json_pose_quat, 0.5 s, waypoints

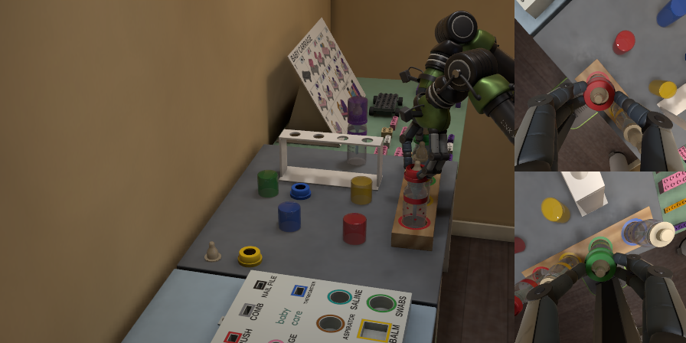R 386 -139 162, 10 -4 -99, -34 -94 0, 36, tips 0 -27 145, 12 26 147, -12 26 146. L 385 52 165, 17 18 -97, 71 -70 -1, 36, tips 0 27 146, 12 -26 147, -12 -27 146. Base. Camera 285 1402 831, 28 -85 -45, -96 -29 -5
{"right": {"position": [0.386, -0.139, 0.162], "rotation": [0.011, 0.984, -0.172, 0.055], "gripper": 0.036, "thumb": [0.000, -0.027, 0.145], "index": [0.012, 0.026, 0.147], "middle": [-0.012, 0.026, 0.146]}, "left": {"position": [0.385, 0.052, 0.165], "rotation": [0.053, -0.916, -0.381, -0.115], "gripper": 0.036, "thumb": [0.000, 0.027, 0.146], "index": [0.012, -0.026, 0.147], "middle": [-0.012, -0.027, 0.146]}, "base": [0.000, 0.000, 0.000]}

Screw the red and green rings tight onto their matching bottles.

{"right": {"position": [0.385, -0.139, 0.153], "gripper": 0.021, "thumb": [0.000, -0.017, 0.142], "index": [0.012, 0.017, 0.145], "middle": [-0.012, 0.017, 0.144]}, "left": {"position": [0.384, 0.052, 0.154], "rotation": [0.052, -0.916, -0.381, -0.113], "gripper": 0.022, "thumb": [0.000, 0.015, 0.142], "index": [0.012, -0.017, 0.145], "middle": [-0.012, -0.019, 0.145]}}
